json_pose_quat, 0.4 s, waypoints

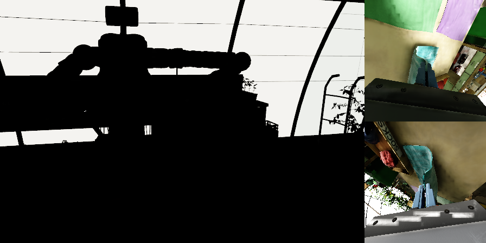R 663 -126 955, 47 54 -70, -83 0 -56, 5. L 676 290 940, 56 -6 -83, 83 -1 56, 3. Base. Camera 1862 -8 1282, -95 22 -23, 22 98 1
{"right": {"position": [0.663, -0.126, 0.955], "rotation": [0.390, -0.707, 0.590, -0.006], "gripper": 0.005}, "left": {"position": [0.676, 0.290, 0.940], "rotation": [0.225, 0.684, 0.668, 0.187], "gripper": 0.003}, "base": [0.000, 0.000, 0.000]}

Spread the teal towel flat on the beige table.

{"right": {"position": [0.625, -0.126, 0.922], "rotation": [0.412, -0.705, 0.575, -0.047], "gripper": 0.007}, "left": {"position": [0.640, 0.290, 0.908], "rotation": [0.257, 0.674, 0.657, 0.219], "gripper": 0.000}}
